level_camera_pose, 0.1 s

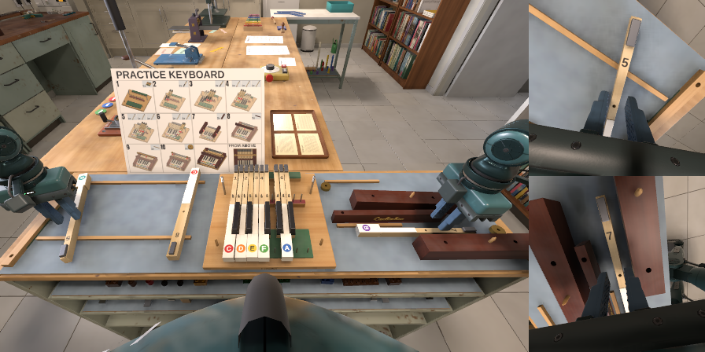R 393 418 285, 0 100 0, 0 0 -100, 21. L -455 429 303, 0 100 0, -93 0 -36, 24. Base. Head 0 45. Camera 488, 0 70 71, 100 0 0
R598604321500600500500500400021 L386607326500600500407500464024 B500500500 E500500

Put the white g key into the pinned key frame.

L386609326
